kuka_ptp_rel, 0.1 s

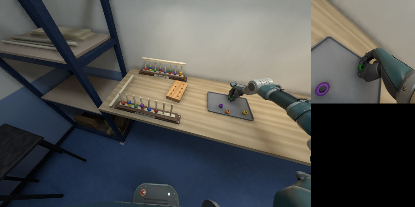R joints 79 62 -93 61 79 -41 20, 654 -496 900, 0 -1 -100, 97 -24 0, 20, tips 15 29 124, 24 64 126, 6 64 125, -10 40 66, -22 39 60. Torso joints 705. Base. Camera 131 -2 1423, 65 4 -76, 5 -100 0

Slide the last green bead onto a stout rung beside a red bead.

GRIP(12.1)
SET_thumb({thumb_x 0.1, thumb_y 2.2, thumb_z 0.0})
SET_index({index_x 0.0, index_y -2.3, index_z 0.1})
SET_middle({middle_x 0.0, middle_y -1.9, middle_z 0.0})
